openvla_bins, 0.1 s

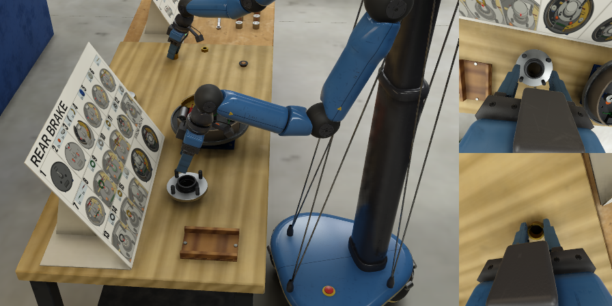R -227 -400 2339, -32 66 68, 33 -59 74, 33. L -127 20 1636, -33 72 61, 8 -63 78, 62. Base. Camera 2038, -1 -78 -63

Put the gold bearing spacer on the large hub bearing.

128 126 127 128 128 128 0 128 128 128 128 128 128 168 128 128 128
